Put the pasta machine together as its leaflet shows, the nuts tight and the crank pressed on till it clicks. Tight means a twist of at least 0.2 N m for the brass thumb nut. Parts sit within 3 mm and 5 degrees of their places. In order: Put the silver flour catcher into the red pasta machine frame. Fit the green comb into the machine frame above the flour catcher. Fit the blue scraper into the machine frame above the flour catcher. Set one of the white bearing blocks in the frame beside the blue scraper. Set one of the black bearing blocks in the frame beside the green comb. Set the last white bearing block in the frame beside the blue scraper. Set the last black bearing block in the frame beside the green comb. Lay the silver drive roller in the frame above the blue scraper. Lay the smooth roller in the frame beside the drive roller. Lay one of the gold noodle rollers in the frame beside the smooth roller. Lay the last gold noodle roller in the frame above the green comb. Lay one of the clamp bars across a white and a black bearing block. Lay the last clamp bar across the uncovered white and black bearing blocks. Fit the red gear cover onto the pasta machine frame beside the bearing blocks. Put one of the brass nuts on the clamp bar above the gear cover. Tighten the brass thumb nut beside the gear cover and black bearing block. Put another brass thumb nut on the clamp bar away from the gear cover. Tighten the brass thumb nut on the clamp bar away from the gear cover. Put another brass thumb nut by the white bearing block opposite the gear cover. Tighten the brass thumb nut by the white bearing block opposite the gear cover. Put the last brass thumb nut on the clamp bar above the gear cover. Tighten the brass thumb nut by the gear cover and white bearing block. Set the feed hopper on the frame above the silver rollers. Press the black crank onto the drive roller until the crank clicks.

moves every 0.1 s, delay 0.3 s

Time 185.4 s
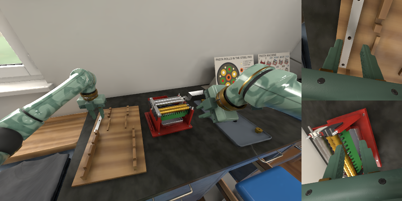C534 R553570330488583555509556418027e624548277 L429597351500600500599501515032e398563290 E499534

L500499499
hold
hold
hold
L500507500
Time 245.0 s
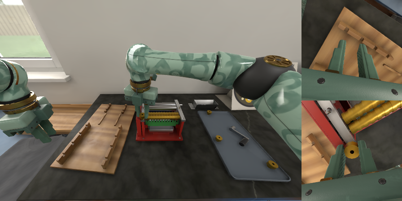C534 R494575329500600499588500452024e561520303 L415576305500600500473500596021e368532252 E499534

R497499499500557500500
R497499500500556500500
R497499500500557501500e493486493
R496499501500557501500e495494497
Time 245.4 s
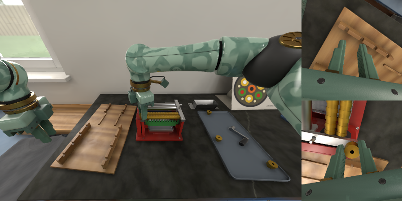C534 R494575328500600499523499403024e559511299 L415576305500600500473500596021e368532252 E499534

R496499501500557501500e498500500
R497499502500557501500e500502501
R497499502500557501500e500500500
R497499502501557501500e500501501
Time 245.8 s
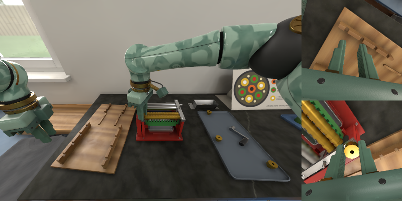C534 R494575328501600499444499417024e557507297 L415576305500600500473500596021e368532252 E499534

R497499503501557501500e499501501
R498499503501557501500e500501501
R498499503501557500500e499500500
R498499503501556500500e499500500
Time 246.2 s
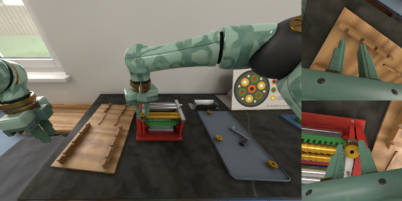C534 R494575328500600498401500485024e557507297 L415576305500600500473500596021e368532252 E499534

R499499503501550500500e499500500
R499499503501541500500
R499499503501525500500
hold
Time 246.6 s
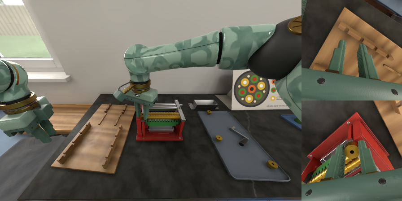C534 R493575328500600498419501559024e557507298 L415576305500600500473500596021e368532252 E499534

hold
R500499502501500500500
hold
hold
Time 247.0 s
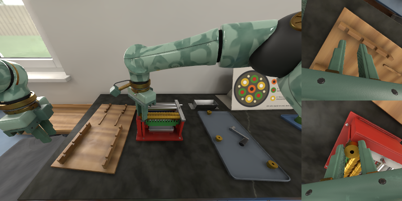C534 R493575328500600498435501576024e557506297 L415576305500600500473500596021e368532252 E499534

R500500500500500500500
hold
hold
hold
R500500500500500500500
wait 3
R500500500500497500514
R500499501501483500511
R500499502501467500500
R500500501500455500500
R500500500500448500500
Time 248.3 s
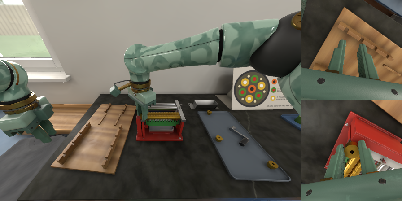C534 R493575328500600499432501573038e557507297 L415576305500600500473500596021e368532252 E499534

R500500499500445500500
R500500499500444500500
R501500500500444500500
R501500500500443500500
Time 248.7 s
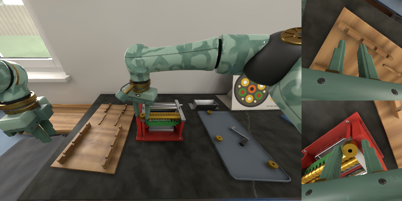C535 R493575328500600499401500515035e560514301 L415576305500600500473500596021e368532252 E499534

R500500499500443500500
R500500499501444500500
R500500499501445500500
R500500499500443499500
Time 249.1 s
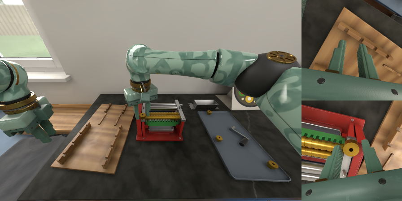C534 R493575328500600499422499437035e561524304 L415576305500600500473500596021e368532252 E499534

R500500499500444499500
R500500499500444500500
R500500499500444500500e495524503
R500500499500444500500
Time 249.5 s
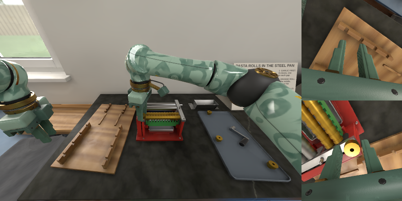C534 R493575328500600499493499400035e561532306 L415576305500600500473500596021e368532252 E499534

R500500500500444500500
R500500499501444500500e497510500
R501500499501444500500e499504500
R501500499500444500500e500500500
